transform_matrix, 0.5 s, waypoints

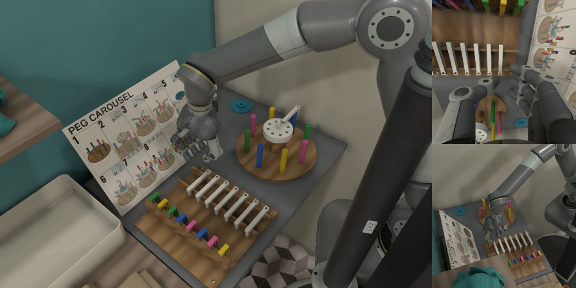R 244 523 138, 5 9 -100, 45 89 10, 18, tips 0 -22 176, 30 19 178, 0 19 178, -30 19 178. Base. Camera -388 292 847, 68 20 -71, 24 -97 -4
matrix: -0.893 0.447 0.050 0.244 0.450 0.889 0.086 0.523 -0.006 0.099 -0.995 0.138; gripper: 0.018; thumb: 0.000 -0.022 0.176; index: 0.030 0.019 0.178; middle: 0.000 0.019 0.178; ring: -0.030 0.019 0.178
base: 0.000 0.000 0.000

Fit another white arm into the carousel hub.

matrix: -0.893 0.447 0.048 0.243 0.450 0.888 0.092 0.531 -0.001 0.104 -0.995 0.045
base: 0.000 0.000 0.001
